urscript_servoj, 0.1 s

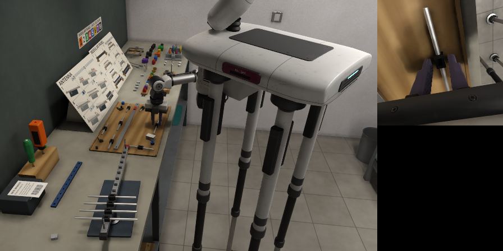R joints 69 85 -97 135 81 -88 -58, 579 -3 33, 0 1 -100, -82 -57 -1, 26. Torso joints 677. Base. Camera -476 970 917, 55 -64 -53, -74 -67 4
servoj([1.1980, 1.4878, -1.6997, 2.3520, 1.4215, -1.5290, -1.0189])
rq_move(195)
set_torso([0.677])
set_base([0.000, 0.000, 0.0000])

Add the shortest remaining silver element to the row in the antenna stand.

servoj([1.1967, 1.4783, -1.7350, 2.3458, 1.3891, -1.5105, -1.0190])
set_torso([0.681])
set_base([0.000, 0.000, -0.0001])
